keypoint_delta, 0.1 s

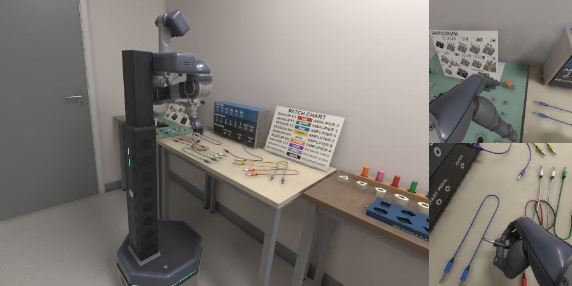R -88 423 1582, 0 79 61, 57 50 -65, 1, tips 17 36 105, 18 59 107, 7 45 63, -10 44 56, -22 42 50. L -244 244 1790, 36 90 -25, -23 -17 -96, 96, tips 15 12 123, 21 -106 124, 4 -106 125, -13 -107 122, -28 -104 102. Base. Camera 496, 2 30 95, 100 -6 0

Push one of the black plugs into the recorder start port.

R500500501502503497497499503t501509496i502491496m500500500r500500500l501499501 L500501501499499501499499501 B543473501
